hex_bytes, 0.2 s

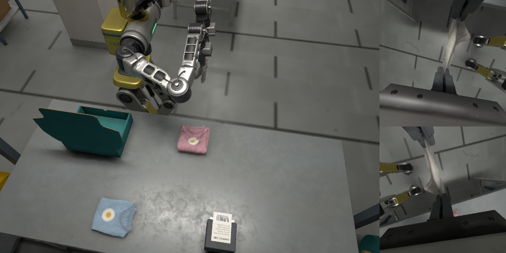R 64 954 983, 18 98 8, 97 -17 -20, 3. L 87 954 1102, 15 98 -13, -97 17 16, 3. Base. Camera 1207, 0 84 54, 100 0 0

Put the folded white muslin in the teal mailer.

800800800800800800F26800800800800800800FFF5FE7FF801
